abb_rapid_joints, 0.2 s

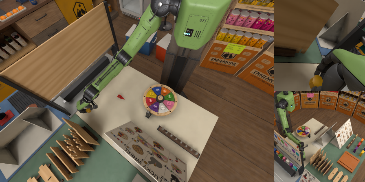R joints 27 30 58 -61 44, 576 -505 50, 0 -2 -100, 61 -79 2, 24, tips 15 24 125, 24 63 125, 6 63 126, -10 41 58. Torso joints 829. Base. Camera 685 -33 849, -41 -22 -89, -37 93 -6
MoveAbsJ [27.4,29.9,58.3,-60.5,44.3], vmax, fine, tool0;
g_MoveTo 24.1;
Set_thumb [15.2,24.0,124.5];
Set_index [24.1,63.2,125.3];
Set_middle [6.3,63.0,125.9];
Set_ring [-9.8,41.1,57.6];
Set_torso [828.7];
Set_base [0.0,0.0,0.0];

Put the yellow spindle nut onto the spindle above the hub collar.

MoveAbsJ [19.4,29.6,73.1,-67.3,46.4], vmax, fine, tool0;
g_MoveTo 9.1;
Set_thumb [16.7,47.0,118.0];
Set_index [22.4,52.9,121.5];
Set_middle [5.7,51.3,121.4];
Set_ring [-9.8,41.9,56.6];
